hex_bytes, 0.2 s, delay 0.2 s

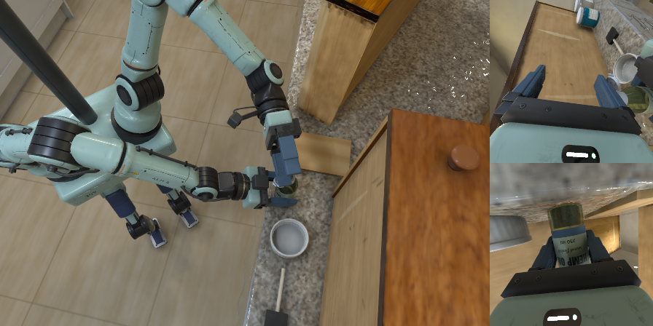R 107 757 281, 93 36 6, -6 0 100, 56. L 83 583 250, 19 17 -97, -3 98 17, 94. Camera 815, -1 90 43, 100 1 0

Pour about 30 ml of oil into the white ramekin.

73A7AC7B78008008008377FB6EB635800800800000
